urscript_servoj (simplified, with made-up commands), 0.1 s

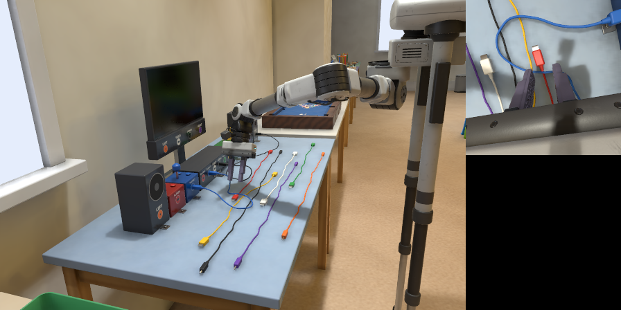R joints -69 104 108 105 -77 -82 -124, 710 260 67, 3 42 -91, 100 -7 1, 28. Torso joints 593. Base. Camera 301 1341 500, 34 -89 -29, -94 -34 -6
servoj([-1.2084, 1.8144, 1.8795, 1.8349, -1.3504, -1.4359, -2.1577])
rq_move(191)
set_torso([0.593])
set_base([0.000, 0.000, 0.0000])

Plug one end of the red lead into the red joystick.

servoj([-1.1977, 1.8108, 1.8957, 1.8124, -1.3664, -1.4558, -2.2151])
set_torso([0.592])
set_base([0.000, 0.000, -0.0002])
